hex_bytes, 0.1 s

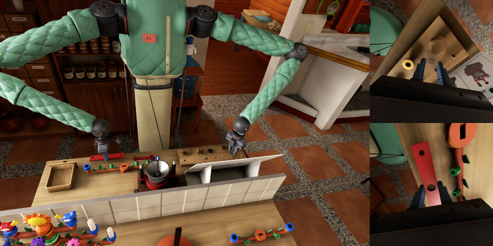R -350 933 769, 0 100 0, 20 0 -98, 32. L 367 929 859, 0 100 0, 66 0 -75, 28. Base. Camera 975, 6 65 76, 100 -9 0

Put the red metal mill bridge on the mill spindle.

8638576D4800800800CED7FF7F97FA800800800BE1800800800
